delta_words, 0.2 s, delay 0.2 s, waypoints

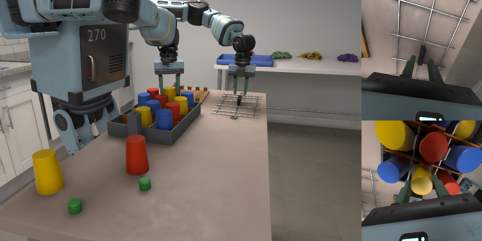R -47 288 1036, 0 100 -1, -99 0 -16, 53. L 264 323 1145, 0 100 1, 95 0 -32, 33. Base. Camera 386, 0 37 93, 100 1 0

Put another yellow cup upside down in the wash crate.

R down 14 tipaway 1 open 10 L right 0 B500500500
